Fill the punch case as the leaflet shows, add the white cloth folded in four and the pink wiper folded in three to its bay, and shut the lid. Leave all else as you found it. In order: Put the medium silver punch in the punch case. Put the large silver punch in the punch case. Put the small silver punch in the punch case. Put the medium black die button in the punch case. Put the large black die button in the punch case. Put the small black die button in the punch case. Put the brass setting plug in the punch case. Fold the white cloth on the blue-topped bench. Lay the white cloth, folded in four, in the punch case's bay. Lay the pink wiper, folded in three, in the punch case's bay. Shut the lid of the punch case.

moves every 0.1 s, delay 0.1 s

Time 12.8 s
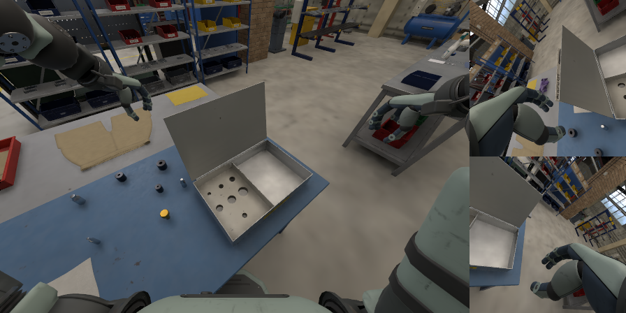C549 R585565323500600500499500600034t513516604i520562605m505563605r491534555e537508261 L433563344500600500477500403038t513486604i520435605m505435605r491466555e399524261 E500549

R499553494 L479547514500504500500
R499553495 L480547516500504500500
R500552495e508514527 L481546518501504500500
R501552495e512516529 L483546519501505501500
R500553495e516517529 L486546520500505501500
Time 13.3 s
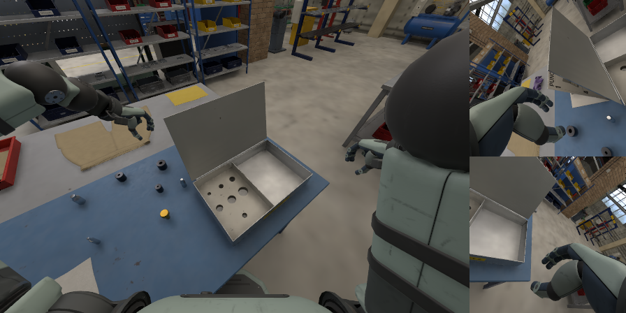C549 R585593321500600500499500600034t513516604i520563605m505563605r491534555e537514273 L422588353500600500469500405038t513486604i520435605m505435605r491466555e391536266 E500549

R500551495e518519528 L488545519500506500500
R500548495e519521528 L491542518501506500500
R500539495e517519523 L493533514501505500500
R500527496e513515516 L496523510501504500500
R500514497e506510509 L499512504
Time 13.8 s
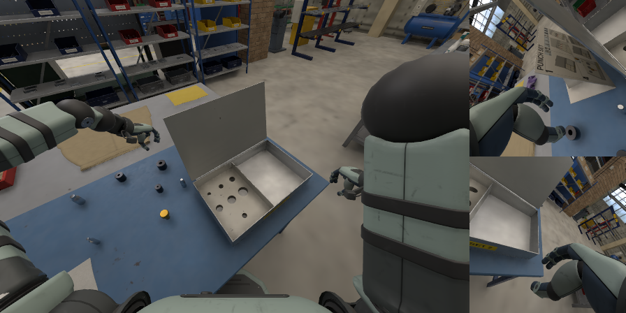C549 R584619318500600500499500600034t513516604i520563605m505563605r491534555e547523286 L415611364500600500460500408038t513486604i520435605m505435605r491466555e391547275 E500549

L500503500500501500500
R500500498
hold
hold
hold
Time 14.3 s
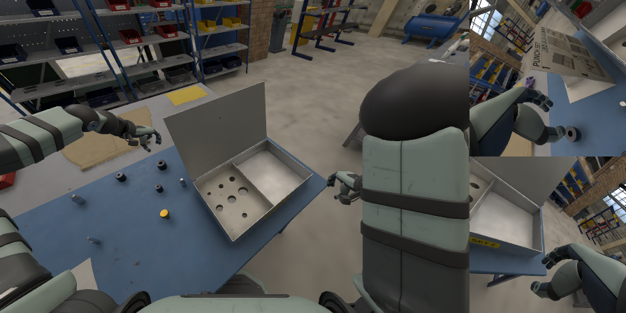C549 R584623318500600500499500600034t513516604i520563605m505563605r491534555e548525289 L415614366500600500457500409038t513486604i520435605m505435605r491466555e392548278 E500549

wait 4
L501499498
R502499498 L501498497
hold
hold
hold
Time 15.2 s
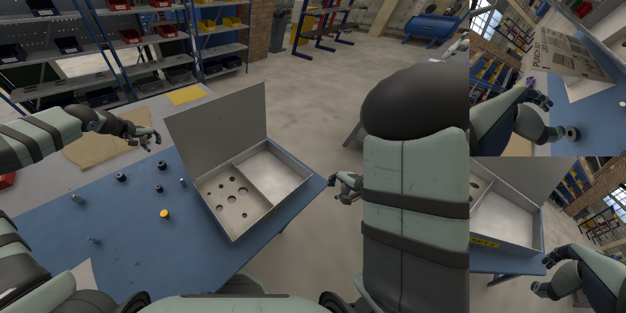C549 R584623318500600500499500600034t513516604i520563605m505563605r491534555e549525289 L415614365500600500458500409038t513486604i520435605m505435605r491466555e391548277 E500549

L507509495500495500500
L513520491500489501500
L517529488500485501500
L521533486501482501500
L522536485501481501500
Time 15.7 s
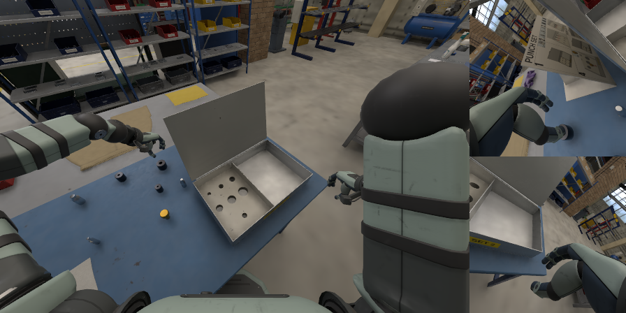C549 R584623318500600500499500600034t513516604i520563605m505563605r491534555e549525289 L419622362500600500470500405038t513486604i520435605m505435605r491466555e391550277 E500549

L522536485501481501500
L521536485501482500500
L519535485500485500500
L514529487500491500500
L510521490
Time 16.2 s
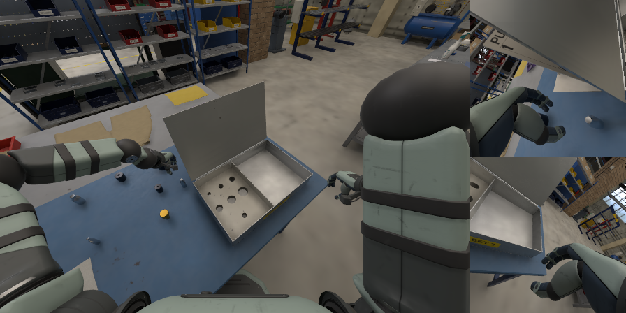C549 R584623318500600500499500600034t513516604i520563605m505563605r491534555e548525289 L430642355500600500503500400038t513486604i520435605m505435605r491466555e395555284 E500549

L504511494
L501503497
hold
hold
hold
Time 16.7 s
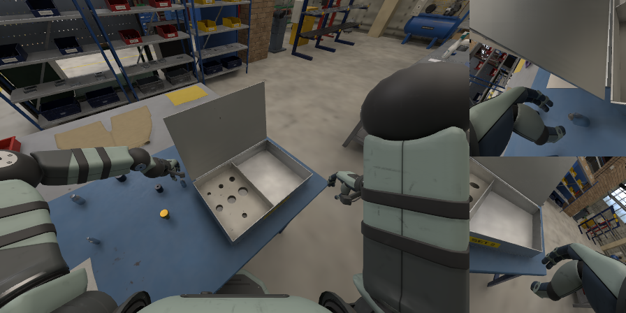C549 R584623318500600500499500600034t513516604i520563605m505563605r491534555e548525289 L433648353500600500506500400038t513486604i520435605m505435605r491466555e396557287 E500549

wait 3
L506510499t500499500i500501500m500501500
L510521499500500501500i501500500
L509526498t501487498i500506499m500506498r500500499e509519513
L506525498t500499500i500501500m500501500r500500501e506518509
L503523497t500496500i500502500m500502500r500500501
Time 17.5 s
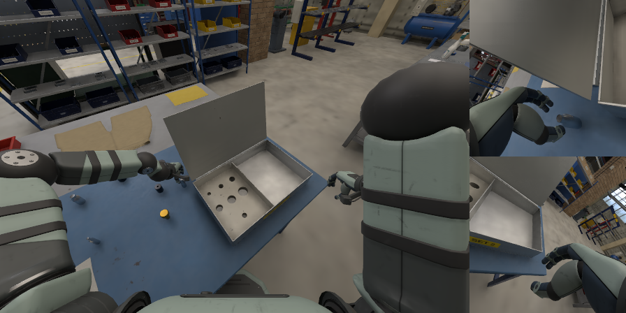C549 R584623318500600500499500600034t513516604i520563605m505563605r491534555e548525289 L435655353499600500506500400034t513483604i520436605m505437605r491466555e399562290 E500549

L502519497t500504501i500500501m500499501
L501511498
hold
L500499499
hold
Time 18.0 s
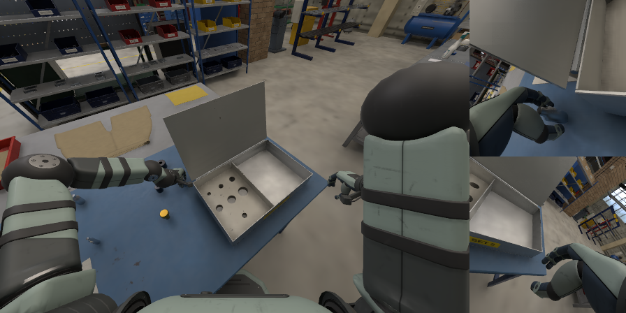C549 R584623318500600500499500600034t513516604i520563605m505563605r491534555e548525289 L436663352500600500506500400033t513483604i520438606m505438605r491466556e401567292 E500549

hold
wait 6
L500489500
L500478500
L501473499
L501473499
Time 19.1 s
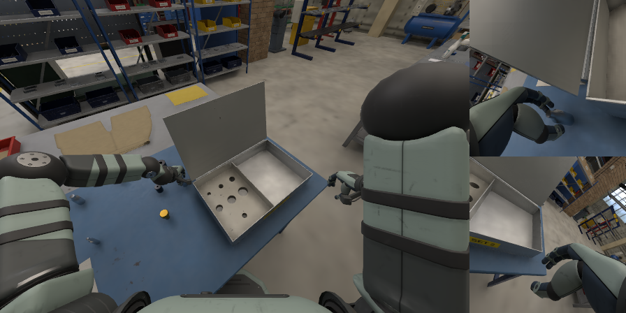C549 R584623318500600500499500600034t513516604i520563605m505563605r491534555e548525288 L436657352500600500506500400033t513483604i520438606m505438605r491466556e400564291 E500549

L501475499
L500479499
L500488499
hold
L500499499
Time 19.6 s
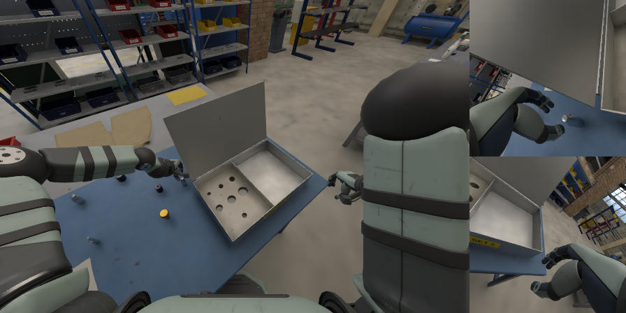C549 R584623318500600500499500600034t513516604i520563605m505563605r491534555e548525289 L436648352499600500506500400033t513483604i520438606m505438605r491466556e399557289 E500549

hold
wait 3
L500511502
L499522505
L500527504e503521508
L501525500e502519506
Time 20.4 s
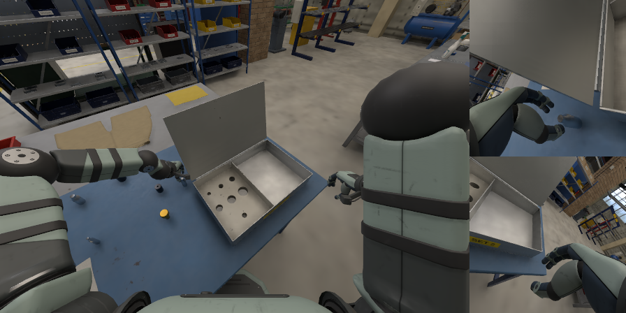C549 R584623318500600500499500600034t513516604i520563605m505563605r491534555e548525289 L436654354499600500506500400033t513483604i520438606m505438605r491466556e400560291 E500549

L500523498
L501518497
L501510498
hold
hold
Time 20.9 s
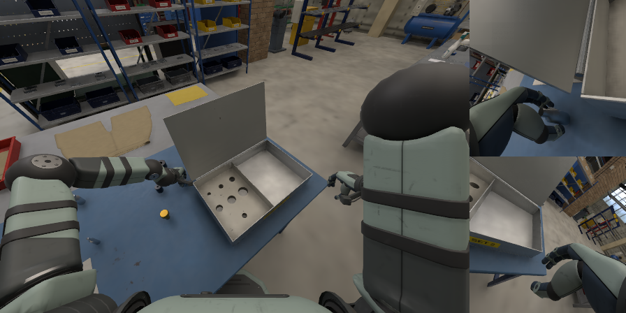C549 R584623318500600500499500600034t513516604i520563605m505563605r491534555e549525289 L436663354500600500506500400033t513484604i520438606m505438605r491466556e401567293 E500549

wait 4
L502496498
L504493497
L505492496
L504493497
L503495498
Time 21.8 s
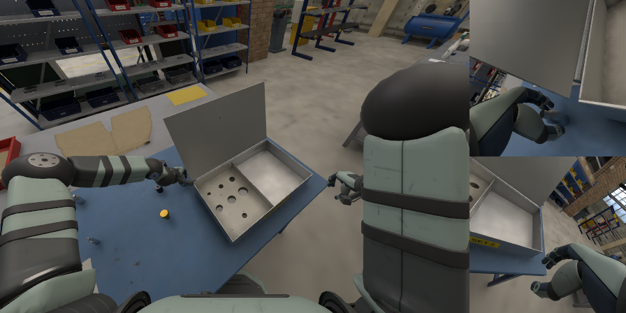C549 R584623318500600500499500600034t513516604i520563605m505563605r491534555e549525289 L438661353500600500506500400033t513484604i520438606m505438605r491466556e401566293 E500549

hold
hold
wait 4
Lt500496500i500504500m500503500
Lt500495500i500506500m500505500
Lt500495500i500506500
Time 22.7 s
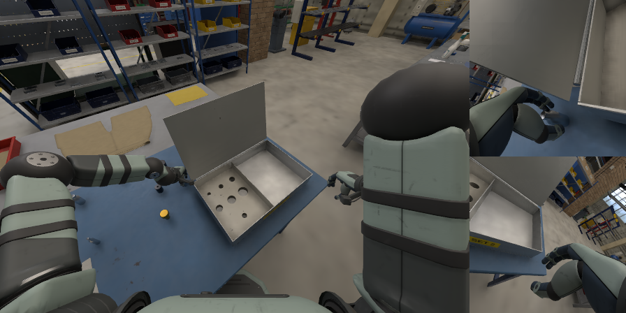C549 R584623318500600500499500600034t513516604i520563605m505563605r491534555e548525289 L438660353500600500506500400030t513482604i520440606m505439605r491466556e401565293 E500549

Lt500496500i500506500m500505500
Lt500501500i500506500m500505500
Li500506500m500505500
Li500506500m500505500
Li500506500m500505500
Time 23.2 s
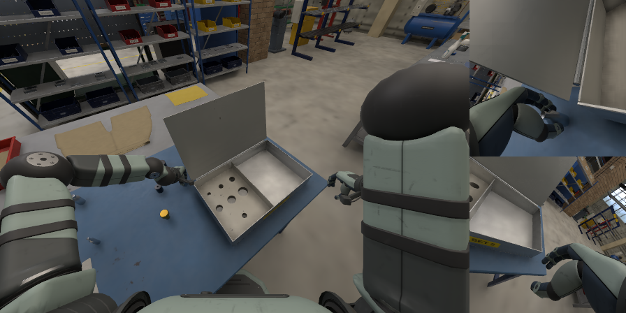C549 R584623318500600500499500600034t513516604i520563605m505563605r491534555e548525289 L438660353500600500506500400020t513481605i520449606m505447605r491466556e401565293 E500549

Li500501499m500505500
Lm500505500
Lm500505500
Lt500495499i500503499m500501499
Lt500490498i499505499m500502498r500500498
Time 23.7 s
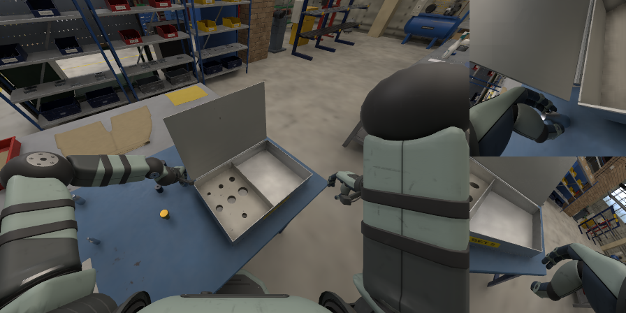C549 R584623318500600500499500600034t513516604i520563605m505563605r491534555e548525289 L438660353500600500506500400018t513483605i520451605m505453606r491466556e401565293 E500549

Lt500485497i499507498m500504497
Lt501488498i499505499r500500497
hold
Lr500500498
Li498506498m499504498r500500498
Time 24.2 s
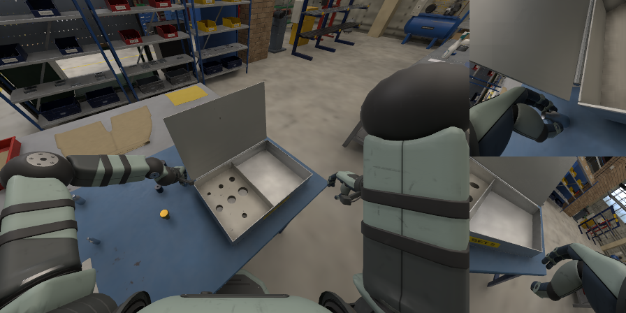C549 R584623318500600500499500600034t513516604i520563605m505563605r491534555e549525289 L438660353500600500506500400015t513480604i520452605m506452605r491466553e401565293 E500549

hold
L500492499501500499500r500500498
L500480499
L497468503502500499500r500500498
L493461508
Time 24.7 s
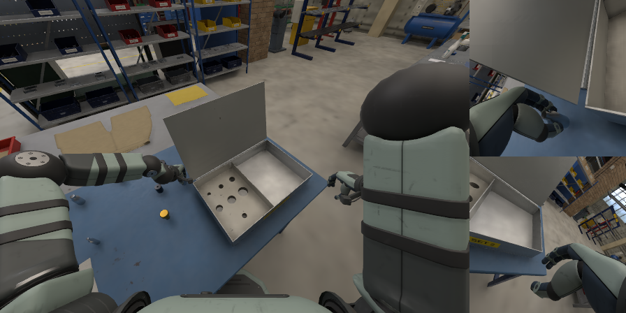C549 R584623318500600500499500600034t513516604i520563605m505563605r491534555e549525289 L438655353501600501506501400015t513480605i520451605m505453605r491466550e400563291 E500549

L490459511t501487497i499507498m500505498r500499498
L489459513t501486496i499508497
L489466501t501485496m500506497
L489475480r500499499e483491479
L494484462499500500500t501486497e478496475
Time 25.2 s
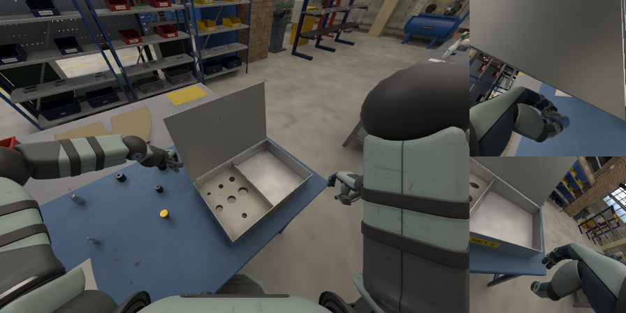C549 R584623318500600500499500600034t513516604i520563605m505563605r491534555e548525288 L432636355501600502506502400015t512479604i520452605m505452605r491465548e397553285 E500549

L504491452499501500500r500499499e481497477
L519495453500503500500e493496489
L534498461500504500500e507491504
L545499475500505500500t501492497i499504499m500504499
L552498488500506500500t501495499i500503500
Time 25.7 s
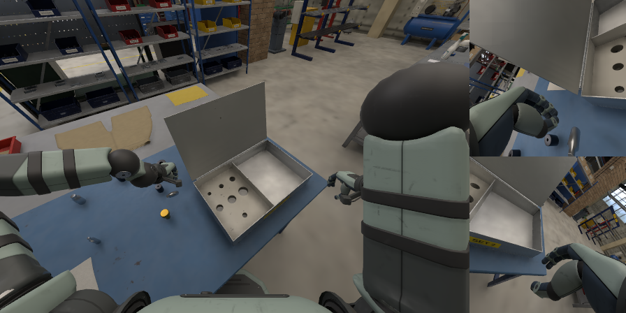C549 R584623318500600500499500600034t513516604i520563605m505563605r491534555e549525290 L441633334501600502501502400000t513467602i519458603m505458602r491464547e391550277 E500549

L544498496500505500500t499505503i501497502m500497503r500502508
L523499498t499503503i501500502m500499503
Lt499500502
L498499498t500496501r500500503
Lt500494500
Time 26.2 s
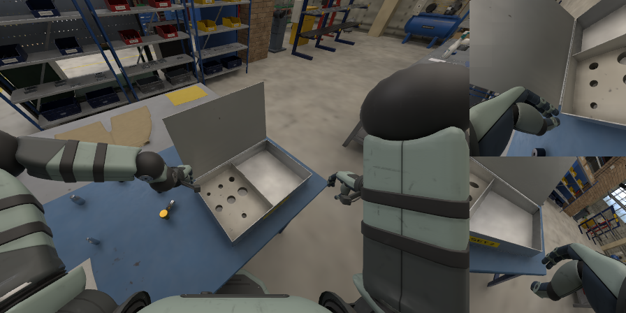C549 R584623318500600500499500600034t513516604i520563605m505563605r491534555e548525289 L454633332501600502496502400000t512469605i520457606m505458605r491466555e402545286 E500549

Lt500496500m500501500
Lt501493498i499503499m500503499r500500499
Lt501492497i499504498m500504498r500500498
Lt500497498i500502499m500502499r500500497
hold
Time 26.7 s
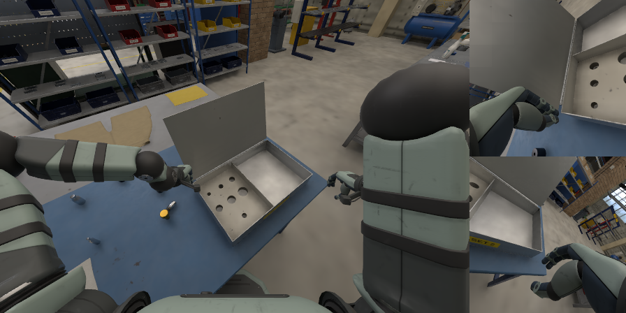C549 R584623318500600500499500600034t513516604i520563605m505563605r491534555e548525289 L454633332501600502496502400000t513465605i520459605m506458605r491466554e402545286 E500549

Lt500496499
Lr500500499 B500504507
Lr500499499 B500511522
Lr500499499 B500520540
B499528554
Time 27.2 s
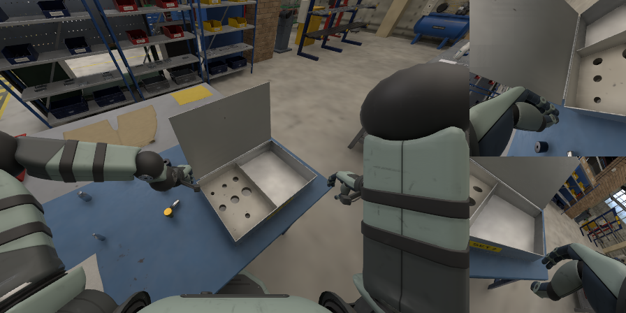C549 R583624318499600500499500600034t513516604i520563605m505563605r491534555e548525288 L454632332500600502496502400000t513465605i520459605m506458605r491466552e402545288 E500549

Lr500500499 B499533563
B499534566
B499532563
B499527553
B500520539
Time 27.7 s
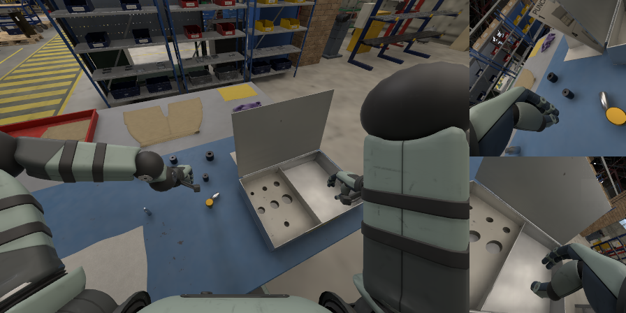C549 R585623318500600500499500600034t513516604i520563605m505563605r491534555e553525287 L455633332502600502496502400000t513465605i520459605m506458605r492465551e407545288 E500549

B500511522
hold
hold
hold
hold
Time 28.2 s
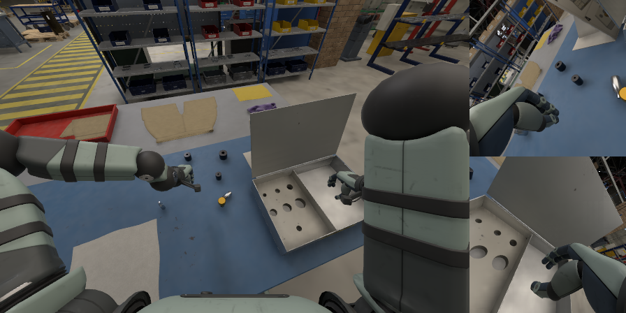C549 R585623318500600500499500600034t513516604i520563605m505563605r491534555e549525289 L455632332501600502496502400000t513465605i520459605m506458605r492465551e403545286 E500549

hold
hold
hold
hold
hold
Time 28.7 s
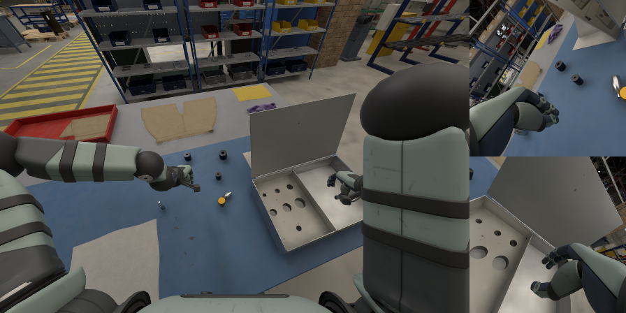C549 R584623318500600500499500600034t513516604i520563605m505563605r491534555e549525289 L455633332501600502496502400000t513465605i520459605m506458605r492465551e403545286 E500549

hold
hold
hold
hold
Re508492492
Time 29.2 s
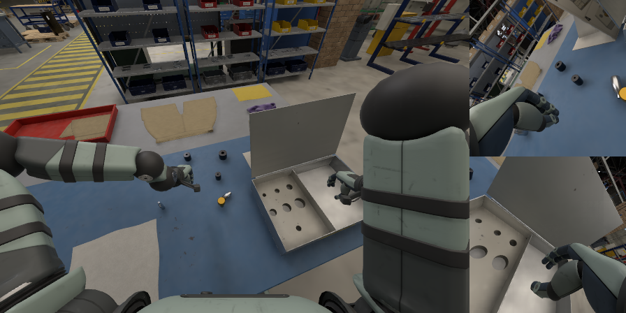C549 R584623318500600500499500600034t513516604i520563605m505563605r491534555e548525289 L454633332501600502496502400000t513465605i520459605m506458605r492465551e402545286 E500549

Re518482482
Re524479477
Re526481476
Re527485475
R499500499t500499500i500501500m500501500e528488475
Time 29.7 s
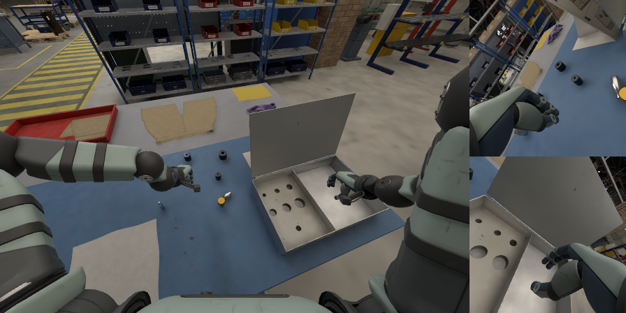C549 R584623318500600500500500600034t513516604i520563605m505563605r491534555e558517280 L454633332501600502496502400000t513465605i520459605m506458605r492465551e402545286 E500549

R490501501500498500500t500497500i500504500m500503500e515493485 L496498498
R478501505500495499500e495498499 L492497496
R464503509501492498500t500497500e478502510 L487496495
R453504512501489497500 L483495494
R449506511501488497500 L480495492500499500500
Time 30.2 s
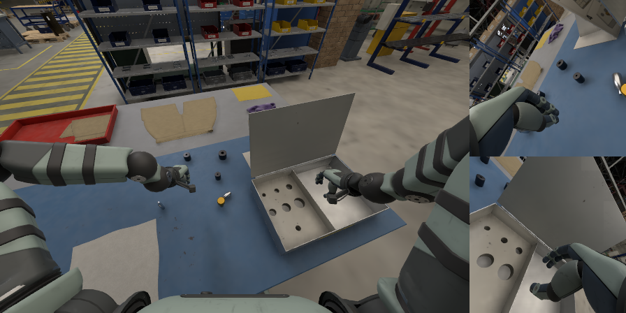C549 R573625321501600501491499600040t512513604i520566605m505566605r491534555e561514275 L450631331501600502496502400000t513465605i520459605m506458605r492465551e399545284 E500549

R448507510501488497500 L478493491
R449507508502488497500 L478492490
R449508507502488496500e466507504 L477492490
R448509506502488496500e478505502 L477493490500499501500
R448510507502487496500e487505503 L478493491
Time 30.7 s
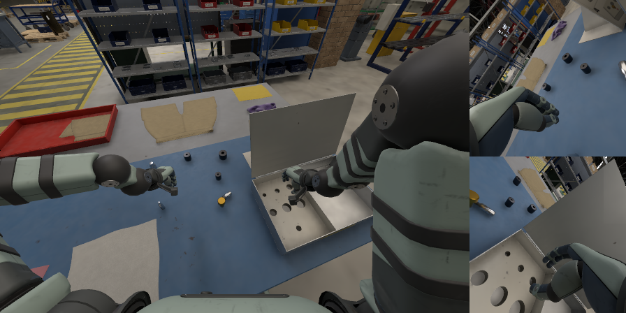C549 R545629326508600504469498595041t512512604i520566605m505566605r491534555e541517279 L439628327501600502497503400000t513465605i520459605m506458605r492465551e388547272 E500549

R450510507502487496500e491507505 L479492491
R450510507502488496500e493509508 L478492491
R449510508503488496500e495511512 L478492491499499500500
R448509509503488496500e496514515 L478492491
R449509509502488496500e497517517 L479493491
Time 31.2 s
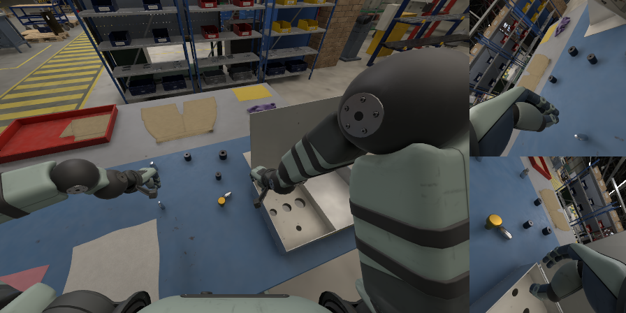C549 R518635331514598511448498585041t512512604i520566605m505566605r491534555e536521282 L427624323500600502498502400000t513465605i520459605m506458605r492465551e378554257 E500549

R449509508502489496500e497520519 L479493490
R451511507502490496500e496525521 L481493491
R453515506502490497500e494530523 L483494492
R467525504501493498500e496536525 L485495493
R485536501e498540525 L488495494500499500500
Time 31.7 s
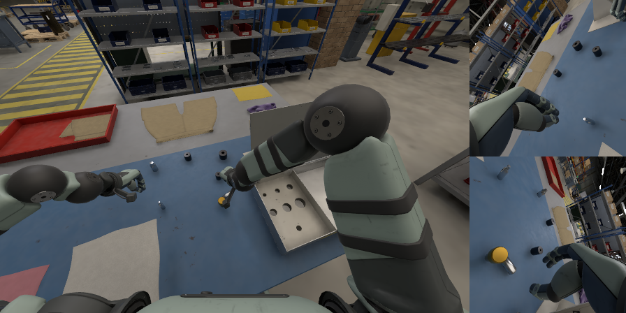C549 R491642335518597517432500574041t512512604i520566605m505566605r491534555e534532292 L416621319500600503499503400000t513465605i520459605m506458605r492465551e373567245 E500549

R498536500e502537521 L492496495
R502527499e503527514 L494496496
R502515499e501516507 L497497497
Re499507503
hold
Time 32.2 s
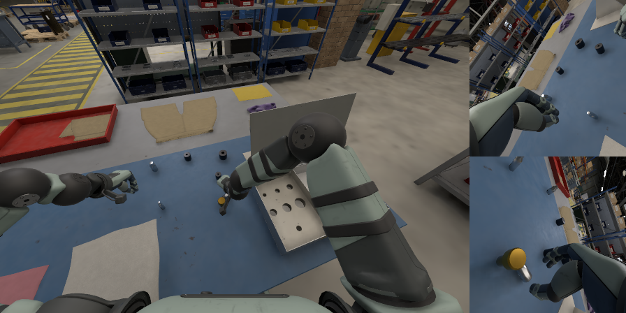C549 R489656336518597517432500573041t512512604i520566605m505566605r491534555e534548301 L412619317500600503500503400000t513465605i520459605m506458605r492465551e372574240 E500549

hold
hold
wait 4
L501499498
L502499498
hold
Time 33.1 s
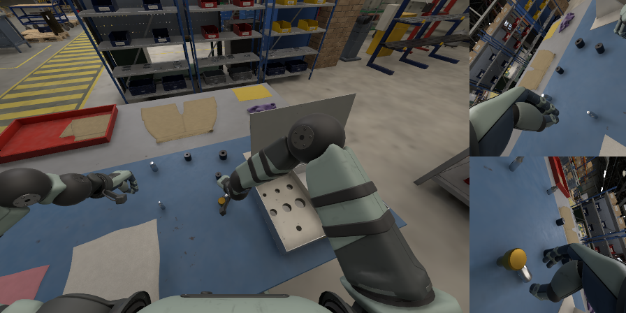C549 R489656336518597517432500573041t512512604i520566605m505566605r491534555e534548301 L412620317500600503500503400000t513465605i520459605m506458605r492465551e372574240 E500549

hold
hold
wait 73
R500509501500502500500
R499518502501504501500
R499520502e498523507
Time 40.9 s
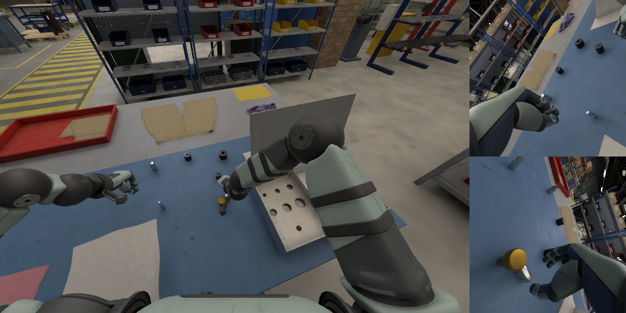C549 R489657336518597517432500574041t512512604i520566605m505566605r491534555e533550302 L412620317500600503500503400000t513465605i520459605m506458605r492465551e372574240 E500549

R500518501500502500500e505523508
R501516500500501500500e505521507
R501513499
R501507499
hold
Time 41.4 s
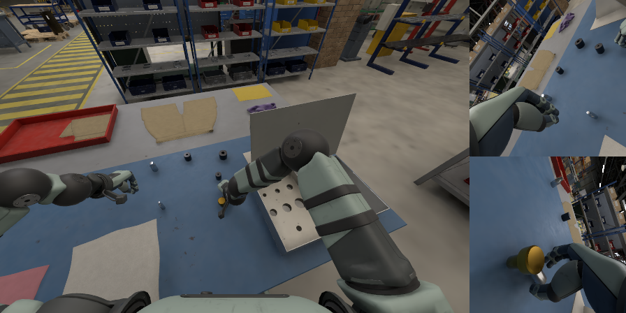C549 R489667337518597517435499576041t512512604i520566605m505566605r491534555e534560305 L412620317500600503500503400000t513465605i520459605m506458605r492465551e372574240 E500549

hold
hold
hold
R501501499
R501503499
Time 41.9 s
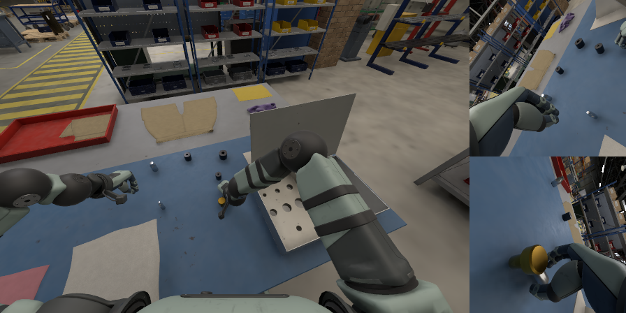C549 R489668337518597517435499576041t512512604i520566605m505566605r491534555e534561305 L412620317500600503500503400000t513465605i520459605m506458605r492465551e372574240 E500549

R501505499
R501505500
R501503500
R502499499
Ri501501501
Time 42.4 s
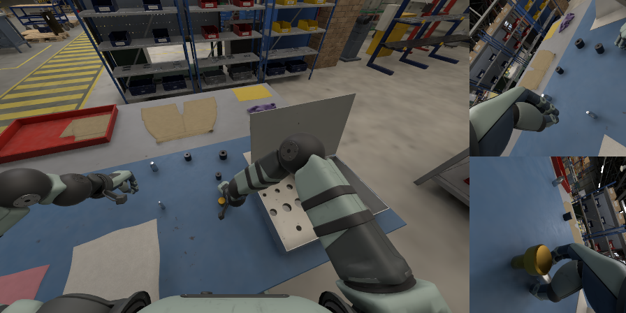C549 R488669337518597517435499576041t512512604i519566605m505566605r491534555e533562305 L412620317500600503500503400000t513465605i520459605m506458605r492465551e372574241 E500549

hold
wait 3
Rt500502500i500498500m500498500
Rt500505500i500494500m500495500
hold
R501500499t500504500i500494500m500495500
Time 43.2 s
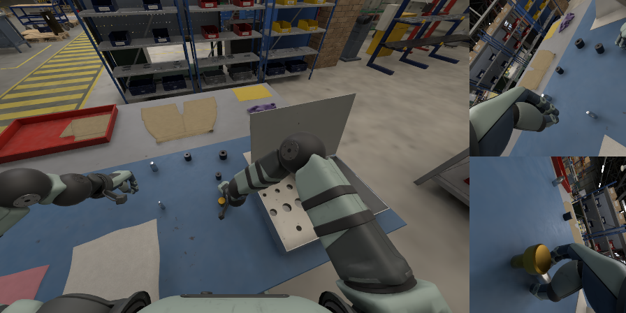C549 R489669337518597517435499576038t512514604i520565606m505564605r491534555e533562305 L412620317500600503500503400000t513465605i520459605m506458605r492465551e372574240 E500549

Rt500504500i500493499m500495500
Rm500495500
Rt500504500i500494500m500495500
Rt500504500i500496500m500495500
Rt500504500i500496500m500495500
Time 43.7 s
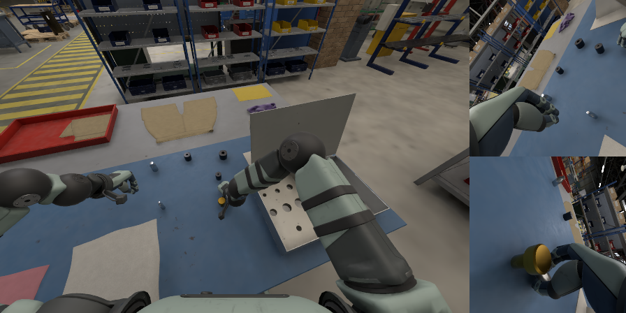C549 R488669337518597517435499576024t513519604i520556605m505556605r491534555e533562305 L412620317500600503500503400000t513465605i520459605m506458605r492465551e372574240 E500549

Rt500504500i500495500m500495500
Rt500499500i500495500m500500499
Ri500495500m500501500
Rt500506499i500498499m500497499
Rt501515497i499496498m500493498r500501498
